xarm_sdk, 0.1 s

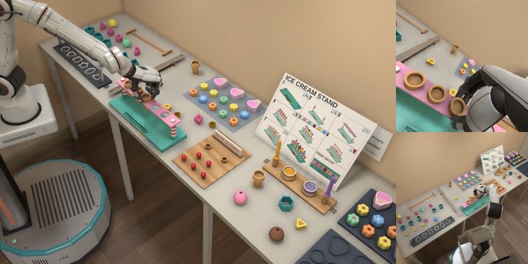R 578 -195 142, 1 1 -100, 97 26 1, 37, tips 21 33 177, 34 93 178, 9 90 178, -14 60 80, -31 59 72. Base. Camera 219 -1466 1204, 31 64 -70, 90 -43 0
arm.set_servo_cartesian([578.3, -195.5, 142.5, 179.5, -0.4, 105.0])
arm.set_gripper_position(232)
arm.move_thumb(21.2, 32.8, 176.6)
arm.move_index(33.7, 92.5, 178.3)
arm.move_middle(8.7, 90.1, 177.9)
arm.move_ring(-14.0, 60.1, 79.8)
arm.move_little(-31.0, 59.4, 72.3)
base.move(0.0, 0.0, 0.0)

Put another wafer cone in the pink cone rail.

arm.set_servo_cartesian([578.2, -195.3, 142.6, 179.5, -0.3, 105.0])
arm.set_gripper_position(140)
arm.move_thumb(21.2, 39.3, 175.6)
arm.move_index(33.7, 89.0, 177.3)
arm.move_middle(8.7, 87.6, 176.9)
arm.move_ring(-14.2, 60.4, 79.3)
arm.move_little(-30.1, 58.7, 72.3)
base.move(0.0, -0.1, 0.0)
